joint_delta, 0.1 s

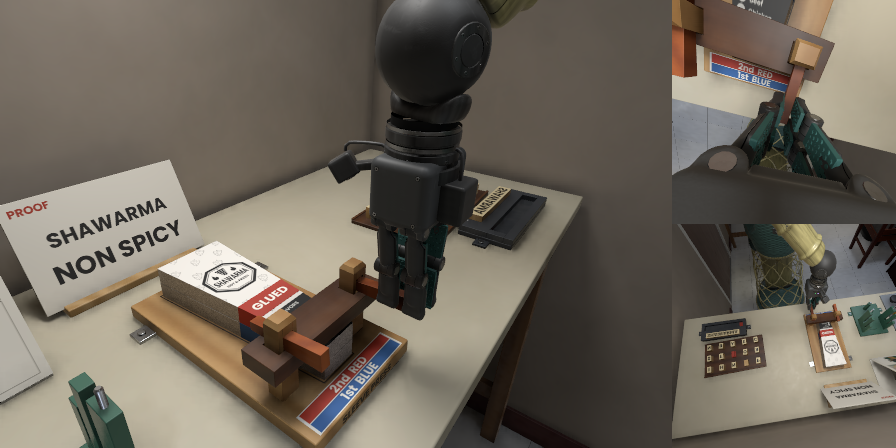R joints 134 2 44 110 -47 -46 69, 612 108 107, -1 -1 -100, 1 -100 1, 11. Torso joints 568. Camera 456 427 361, 55 -70 -46, -78 -62 1

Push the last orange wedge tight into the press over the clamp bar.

R497500499493501498495489
